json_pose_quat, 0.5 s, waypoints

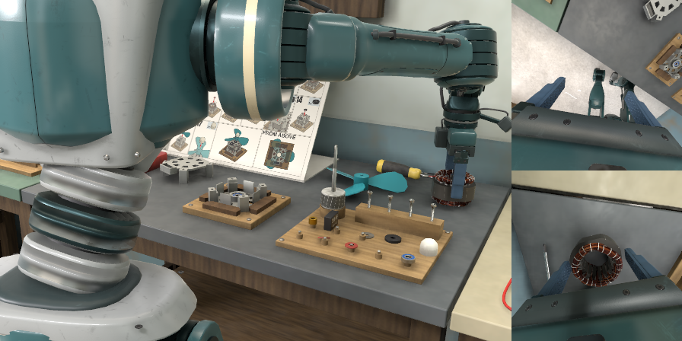R 520 -529 40, -1 0 -100, -100 0 1, 98. L 320 200 245, 0 0 -100, 0 -100 0, 110. Base. Camera -644 -339 435, 93 18 -32, 19 -98 1
{"right": {"position": [0.520, -0.529, 0.040], "rotation": [0.004, 0.708, -0.707, -0.001], "gripper": 0.098}, "left": {"position": [0.320, 0.200, 0.245], "rotation": [0.000, 1.000, 0.000, 0.000], "gripper": 0.110}, "base": [0.000, 0.000, 0.000]}

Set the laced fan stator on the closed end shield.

{"right": {"gripper": 0.076}}
